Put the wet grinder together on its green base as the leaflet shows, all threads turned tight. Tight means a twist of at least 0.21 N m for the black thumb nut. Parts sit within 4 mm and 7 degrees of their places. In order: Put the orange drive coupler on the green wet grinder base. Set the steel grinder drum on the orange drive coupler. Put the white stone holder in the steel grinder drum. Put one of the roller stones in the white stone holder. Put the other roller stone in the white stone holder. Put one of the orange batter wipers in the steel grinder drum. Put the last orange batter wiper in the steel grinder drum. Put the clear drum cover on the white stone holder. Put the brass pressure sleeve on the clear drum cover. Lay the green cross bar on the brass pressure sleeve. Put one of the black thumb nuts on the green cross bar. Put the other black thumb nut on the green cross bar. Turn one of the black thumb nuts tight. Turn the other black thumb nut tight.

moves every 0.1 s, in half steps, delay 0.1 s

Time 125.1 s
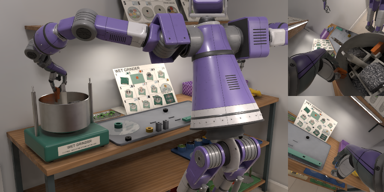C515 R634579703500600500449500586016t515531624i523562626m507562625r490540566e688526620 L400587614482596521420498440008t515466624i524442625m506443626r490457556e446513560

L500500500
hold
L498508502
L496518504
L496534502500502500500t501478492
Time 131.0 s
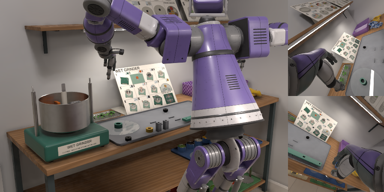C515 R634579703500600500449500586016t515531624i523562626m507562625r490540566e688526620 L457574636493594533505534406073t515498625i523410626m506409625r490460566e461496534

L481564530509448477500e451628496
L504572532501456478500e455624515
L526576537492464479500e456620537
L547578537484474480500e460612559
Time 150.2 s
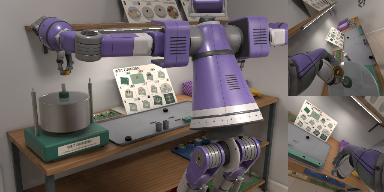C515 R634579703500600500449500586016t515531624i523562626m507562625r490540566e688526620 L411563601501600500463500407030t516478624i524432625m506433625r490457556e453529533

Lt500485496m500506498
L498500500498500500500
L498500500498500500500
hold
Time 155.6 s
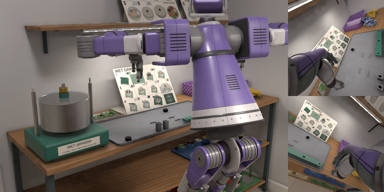C515 R634579704500600500448500586016t515531624i523562626m507562625r490540566e690526623 L494584661500600500496500400064t515493624i523414625m506414625r490460566e446534578

B506475517
B507470520
B507466522
B508464523
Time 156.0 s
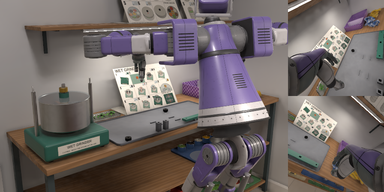C515 R637579714500600500444500583016t515531624i523562626m507562625r490540566e696526636 L500584664500600500502500400064t515493624i523414625m506414625r490460566e456534578

B508463524
B509464523
B508466522
B507469521
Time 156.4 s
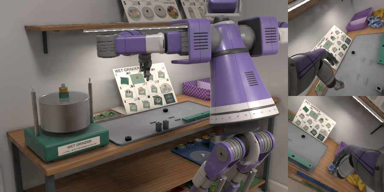C515 R640579726500600500439500579016t515531624i523562626m507562625r490540566e705526653 L506584668500600500508500400064t515493624i523414625m506414625r490460566e469534579

B506474518
B505479514
B504485510
B502492506
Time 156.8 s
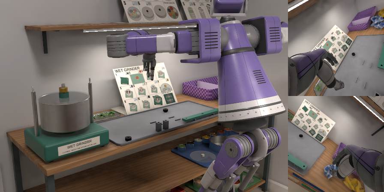C515 R641579735500600500435500576016t515531624i523562626m507562625r490540566e709526664 L510584671500600500512500401064t515493624i523414625m506414625r490460566e476534580

hold
hold
hold
hold
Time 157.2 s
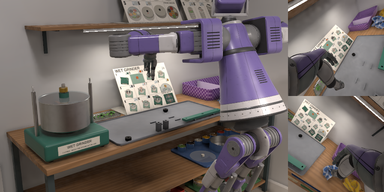C515 R641579736500600500435500576016t515531624i523562626m507562625r490540566e709526665 L510584670500600500513500401064t515493624i523414625m506414625r490460566e477534580

hold
hold
hold
L511506505
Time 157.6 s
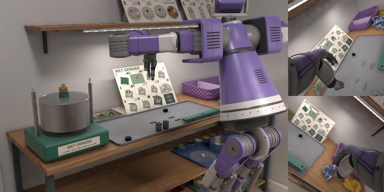C515 R641579736500600500435500576016t515531624i523562626m507562625r490540566e709526665 L510584671500600500513500401064t515493624i523414625m506414625r490460566e477534580

L525516511500498500500
L551530520500494500500
L570540528500490500500
L582548533500486500500
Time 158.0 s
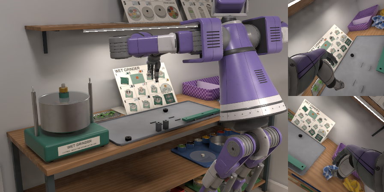C515 R641579736500600500435500576016t515531624i523562626m507562625r490540566e709526665 L519589674500600499517499401064t515493624i523414625m506414625r490460566e477538590

L587552536500482500500
L589552536500482500500e535546611
L591554536502480500500e545548612
L591554536502480502500e557552606
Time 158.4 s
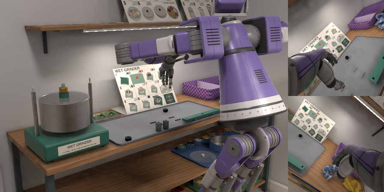C515 R641579736500600500435500576016t515531624i523562626m507562625r490540566e709526665 L537600682501600500530499404064t515493624i523414625m506414625r490460566e484547612

L586552534500480502500e566554597
L591552536500482500500e577554592
L586552534500482500500e582552579
L591554536500480500500e591554574
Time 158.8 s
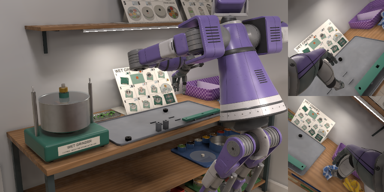C515 R641579736500600500435500576016t515531624i523562626m507562625r490540566e709526665 L557612690500600499544500410064t515493624i523414625m506414625r490460566e498558631

L589552536502480500500e596550565
L588552534502480500500e599546555
L588552534500480502500e604540546
L582548533500482502500e605542534
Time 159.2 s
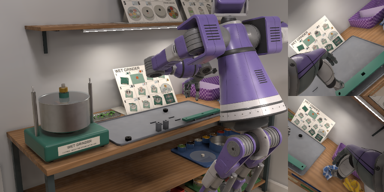C515 R641579736500600500435500576016t515531624i523562626m507562625r490540566e709526665 L573621696500600499555500417064t515493624i523414625m506414625r490460566e519568643

L574544530502484500500e596548515
L553532520502488500500e571544502
L534518512502492500500e548528496
L513510507e522514495
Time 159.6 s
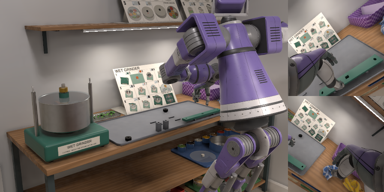C515 R641579736500600500435500576016t515531624i523562626m507562625r490540566e709526665 L585628701499600500563500422064t515493624i523414625m506414625r490460566e535576645

hold
hold
hold
L500510500t500497500i500503500m500503500
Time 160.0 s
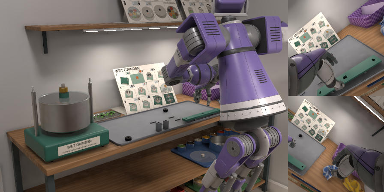C515 R641579736500600500435500576016t515531624i523562626m507562625r490540566e709526665 L585629701500600500563501422064t515493624i523414625m506414625r490460566e535576645

L500522500t500494500i500505500m500505500e507520487
L502544498i500505500e513534476
L502560496t500495500i500505500m500505500e519542470
L502560496t500496500i500505500m500505500e519540470
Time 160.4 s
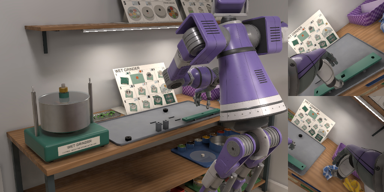C515 R641579736500600500435500576016t515531624i523562626m507562625r490540566e709526665 L586637701500600500563500422053t516487624i523419625m506419625r490460566e538582641

L502550498t499496500i500505500e515530476
L500534500t499496500i500505500m500504500
L498526500500500500500t500496500i500505500m500504500
Lt500496500i500505500m500504500
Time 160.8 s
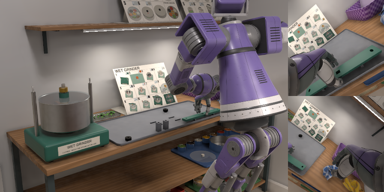C515 R641579736500600500435500576016t515531624i523562626m507562625r490540566e709526665 L586645701499600500563500422043t515483624i523426625m506424625r490460566e540586637

L500506500t500496500i500505500m500504500
Lt500496500i500505500m500504500
Lt500496500i500505500m500504500
Lt500496500i500505500m500504500
